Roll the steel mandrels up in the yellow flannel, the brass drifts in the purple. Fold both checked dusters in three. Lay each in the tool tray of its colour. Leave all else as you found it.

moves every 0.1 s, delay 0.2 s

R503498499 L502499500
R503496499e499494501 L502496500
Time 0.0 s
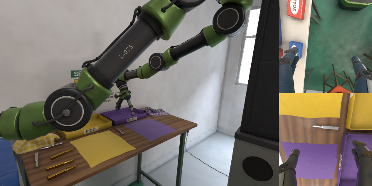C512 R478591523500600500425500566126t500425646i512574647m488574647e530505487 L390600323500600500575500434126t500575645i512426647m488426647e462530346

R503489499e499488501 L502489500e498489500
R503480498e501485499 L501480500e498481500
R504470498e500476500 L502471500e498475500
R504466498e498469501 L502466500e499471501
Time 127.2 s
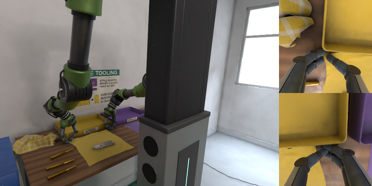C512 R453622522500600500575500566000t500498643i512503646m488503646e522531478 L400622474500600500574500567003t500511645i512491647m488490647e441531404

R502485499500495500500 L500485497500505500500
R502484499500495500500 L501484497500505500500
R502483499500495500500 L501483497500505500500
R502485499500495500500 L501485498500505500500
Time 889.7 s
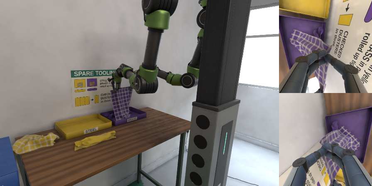C512 R484563604460588526553545428000t500494644i512504646m488504646e583532525 L451564574479588542437455563000t500507645i512494647m488496647e509532461

R493519507498500498500 L493520507498500498500
R497522503498500498500 L496522503498500497500
R499524501498500498500 L498524501497500497500
R501523499497500497500 L501523499497500497500
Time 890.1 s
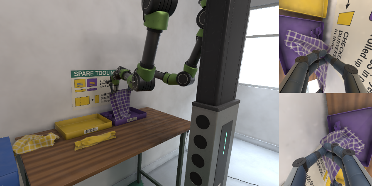C512 R480569608462590523554542427000t500494644i512504646m488504646e579531528 L448570578480589540436457564000t500507645i512494647m488496647e506530466

R503520497497501497500 L503520497497500497500
R504515496 L504516495
R504510496498500498500 L504511495
R503506496 L503506496499500499500
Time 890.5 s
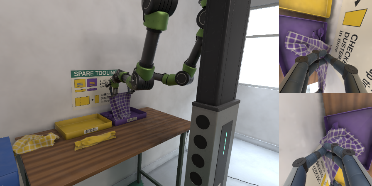C512 R480577607465591521555538425000t500494644i512504646m488504646e578530529 L448578578484592537435462566000t500507645i512494647m488496647e505529467

hold
hold
hold
R501499500
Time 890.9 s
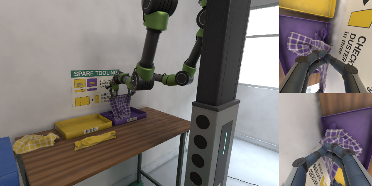C512 R481579607466592519556536425000t500494644i512504646m488504646e578530529 L449580577484592536434463566000t500507645i512494647m488496647e505529467

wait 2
R503492498499500500500 L501492497500500499500
R504484497498500500500 L502484495500500498500
R508474494496499500500 L505473492500500496500
R510466492495499500500 L507466489499501495500
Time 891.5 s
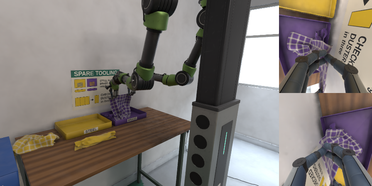C512 R481578607466592519556536425000t500494644i512504646m488504646e578531529 L449579577485592536434464566000t500507645i512494647m488496647e506530466

R514462490494499499500 L509461486499501494500
R515460488494499499500 L511460484498501494500
R517461486494499498500 L513460482497501494500
R518462484494499496500 L515462481496501494500
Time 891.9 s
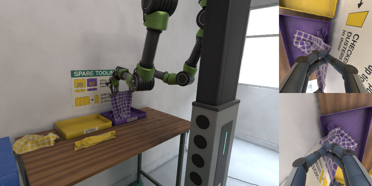C512 R485567603466593513556531424000t500494644i512504646m488504646e580531528 L451567573491593535433468567000t500507645i512495647m488496647e506530464

R520464481494500495500 L517463479495501494500
R522465479494500494500 L519465477493500494500
R523467477493500493500 L521467476492500494500
R524469476492500492500 L522469475491500493500
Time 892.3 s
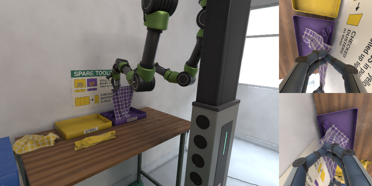C512 R489557599469595507558525422000t500494644i512504646m488504646e581532527 L456557568496595532432475569000t500507645i512495647m488496647e507531463

R523474477492500491500 L521473476491500493500
R521478479492500492500 L519478478492500493500
R517484483493500493500 L515484482493500494500
R513489487494500494500 L511489486494500495500
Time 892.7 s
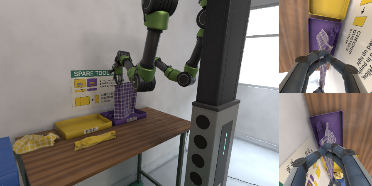C512 R496548591476597500560514421000t500494644i512504646m488504646e581531527 L463548561503597523430485570000t500507645i512495647m488496647e507531463

R508493492 L507493490
hold
hold
hold
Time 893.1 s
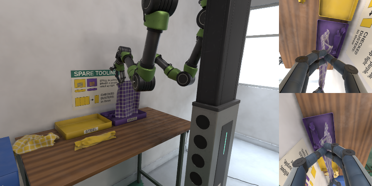C512 R500544587482598494560506420000t500494644i512504646m488504646e580531528 L466545556508598517430493571000t500507645i512495647m488496647e507530464

hold
hold
hold
hold
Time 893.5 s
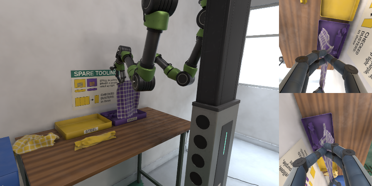C512 R500544587482598493560505420000t500494644i512504646m488504646e580531528 L467544556508598517430494571000t500507645i512495647m488496647e507530464

hold
hold
hold
hold
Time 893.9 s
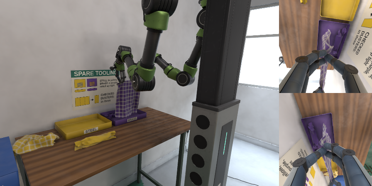C512 R500544587482598493560505420000t500494644i512504646m488504646e580531528 L467544556508598517430494571000t500507645i512495647m488496647e507530464

hold
hold
hold
hold
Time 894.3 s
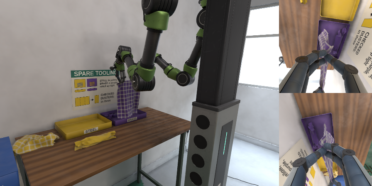C512 R500544587482598493560505420000t500494644i512504646m488504646e580531528 L467544556508598517430494571000t500507645i512495647m488496647e507530464

hold
hold
hold
hold
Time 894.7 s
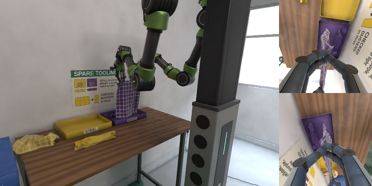C512 R500544587482598493560505420000t500494644i512504646m488504646e580531528 L466544556508598517430494571000t500507645i512495647m488496647e507530464

hold
hold
hold
hold
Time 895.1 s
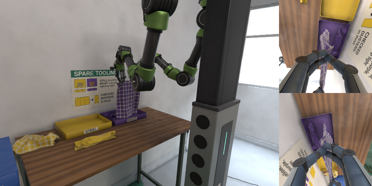C512 R500544587482598493560505420000t500494644i512504646m488504646e580531528 L467544556508598517430494571000t500507645i512495647m488496647e507530464

hold
hold
hold
hold
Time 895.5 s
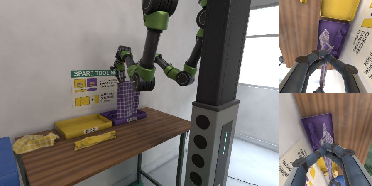C512 R500544587482598493560505420000t500494644i512504646m488504646e580531528 L467544556508598517430494571000t500507645i512495647m488496647e507530464

hold
hold
hold
hold
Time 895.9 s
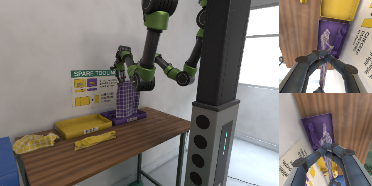C512 R500544587482598493560505420000t500494644i512504646m488504646e580531528 L467544556508598517430494571000t500507645i512495647m488496647e507530464

hold
hold
hold
hold
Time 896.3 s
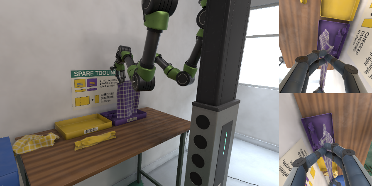C512 R500544587482598493560505420000t500494644i512504646m488504646e580531528 L466544556508598517430494571000t500507645i512495647m488496647e507530464

hold
hold
hold
hold
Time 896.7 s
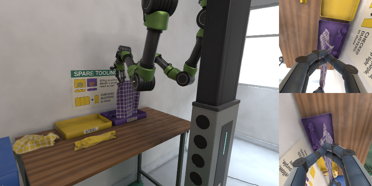C512 R500544587482598493560505420000t500494644i512504646m488504646e580531528 L467544556508598517430494571000t500507645i512495647m488496647e507530464

hold
R502499499502501498500 L500500498498499502500
R502499498504501496500 L501500497496499504500
R503499497507501493500 L503500497493499507500
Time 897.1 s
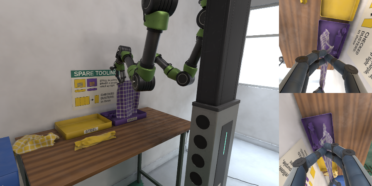C512 R500544586483598494560505420000t500494644i512504646m488504646e580531528 L466545556507598516430494571000t500507645i512495647m488496647e507530464

R504500496509501491500 L504500496491499509500
R504500496510501490500 L505500496491499510500
R504500496509501491500 L504500496491499510500
R503500496507501492500 L503500496493499508500
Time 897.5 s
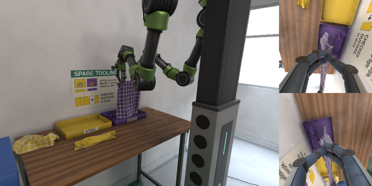C512 R501544585492600503560507420000t500494644i512504646m488504646e578531527 L468545555498600508430493571000t500507645i512495647m488496646e508530466

R503500497506501494500 L502500497495499506500
hold
L500499498498499502500
hold
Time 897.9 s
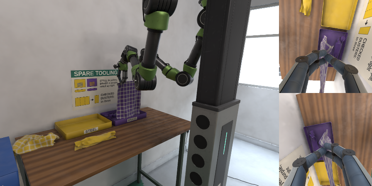C512 R501545585498600508560507420000t500494644i512504646m488505646e578531526 L468545555492600503430493571000t500507645i512495647m488496646e509530467

hold
Ri500482490
hold
hold
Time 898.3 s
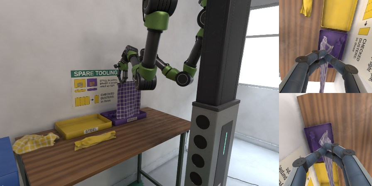C512 R501545585499600509560508420000t500494644i512504646m488505646e577531525 L468545555492600502430493571000t500507645i512495647m488496646e509530468

hold
hold
hold
hold
hold
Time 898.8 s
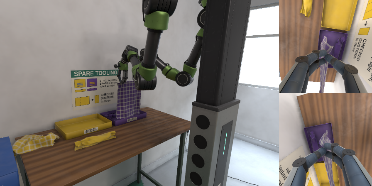C512 R501545585499600509560508420000t500494644i512504646m488505646e578531525 L468545555492600502430493571000t500507645i512495647m488496646e509530468

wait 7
R502500500 L500501497
R503500499 L501502496
R505501497 L503503495
R506502496 L504504494
R507503495 L505504494
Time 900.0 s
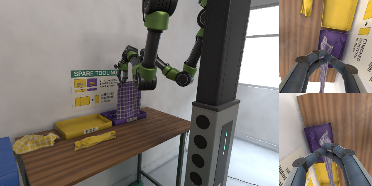C512 R502545584499600508560508420000t500494644i512504646m488505646e578531525 L469545554492600502430493571000t500507645i512495647m488496646e510530467

R507503495 L506505493
R507503495 L505504494
R506502496 L505504494
R505502497 L504503496
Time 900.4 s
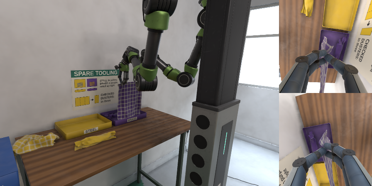C512 R503546583499600509560508420000t500494644i512504646m488504646e580532524 L470547553492600502430493571000t500507645i512495647m488496646e511531465

R504501498 L503502496
hold
hold
hold
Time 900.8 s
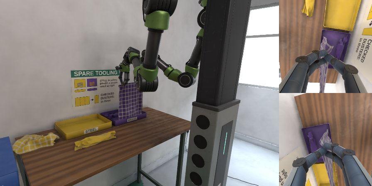C512 R504546582499600509560508420000t500494644i512504646m488504646e581532523 L472548552492600502430493571000t500507645i512495647m488496646e511531464

hold
hold
hold
hold
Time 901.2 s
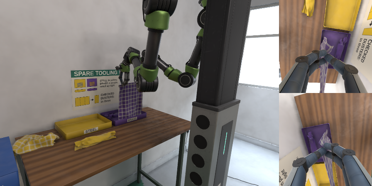C512 R504547582499600509560508420000t500494644i512504646m488504646e581532523 L472548552492600502430493571000t500507645i512495647m488496646e511531464

hold
hold
hold
R501502501 L499503500
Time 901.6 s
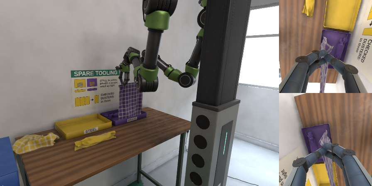C512 R504547582499600509560508420000t500494644i512504646m488504646e581532523 L472548552492600502430493571000t500507645i512495647m488496646e511531464

R499505503 L497506501
R497508505 L495509504
R494510508 L492509506
R492509511 L490509509
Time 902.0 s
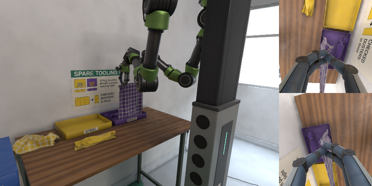C512 R504548582499600509560508420000t500494644i512504646m488504646e581532523 L471549552492600502430493571000t500507645i512495647m488496646e511531464

R490507513 L488507511
R489506514 L487506513
R488506514 L486506513
R488506514 L486507512
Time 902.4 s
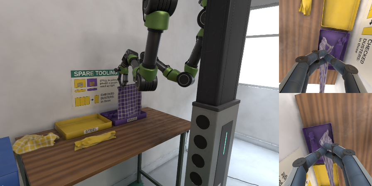C512 R501551586499600508560507420000t500494644i512504646m488504646e579531525 L468552556492600502430493571000t500507645i512495647m488496646e510530466

R488507513 L486507512
R489507513 L487507511501500501500
R489508513501501501500 L487507512
R490508513 L488508511501500502500
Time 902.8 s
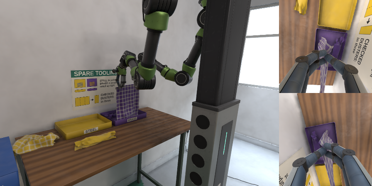C512 R497553590499600508560507420000t500494644i512504646m488504646e575530527 L464554560492600502430493571000t500507645i512495647m488496646e508529470

R490508513502500501500 L488509511
R490509512 L488510510
R490509512502500501500 L488510511501500501500
R490510512 L488510510
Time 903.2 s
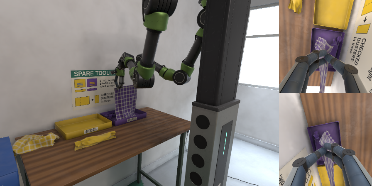C512 R493556594498600510560509420000t500494644i512504646m488504646e573529529 L460557565491600502430492571000t500507645i512495647m488496646e506527472

R491511512 L489511510501500501500
R492510511501500501500 L490510509
R493509509 L491509508501500501500
R495507507 L493507505
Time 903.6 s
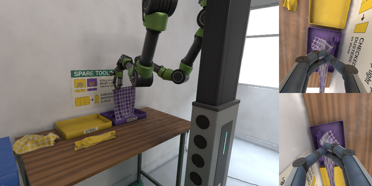C512 R489560599497599510560510420000t500494644i512504646m488504646e571528531 L456561569490599503430491571000t500507645i512495647m488496646e505526475

R497505505 L495505503501499501500
R499503503 L497503501
hold
hold
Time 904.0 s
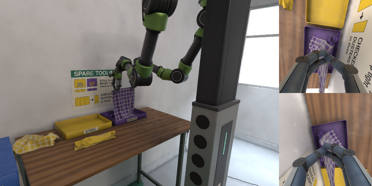C512 R488561600497599511560510421000t500494644i512504646m488504646e570527532 L455563570490599504430490571000t500507645i512495647m488496646e504526476

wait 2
R503494498 L501494496
R506487495 L504487494
R510478491 L508478490
R513471487 L511471486
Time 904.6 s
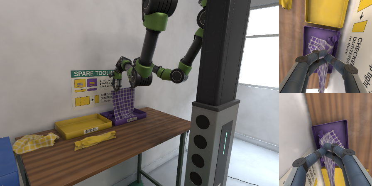C512 R488561600497599511560511421000t500494644i512504646m488504646e570527532 L455562570490599504430490570000t500507645i512495647m488496646e504526476

R515467485 L514466483
R517464483 L515465481
R517463483501501500500 L516463481500500501500
R518462482 L516463481
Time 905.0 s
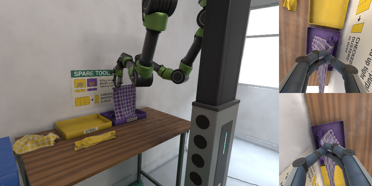C512 R491552596496599511560511421000t500494644i512504646m488504646e572528530 L459554566489599505430489570000t500507645i512495647m488496646e506527474

R518462482502500501500 L516462480501500502500
R519464481502500501500 L517464480501500502500
R521471479 L519471478501500502500
R523479477501501501500 L522479475
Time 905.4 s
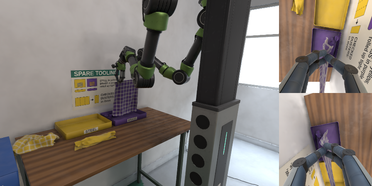C512 R496541591495599512560513421000t500494644i512504646m488504646e573529528 L463542561488599506430488570000t500507645i512495647m488496646e508528472

R527489473 L525489471
R529495471 L527495469
R529504471 L526504470
R525512474 L523512473
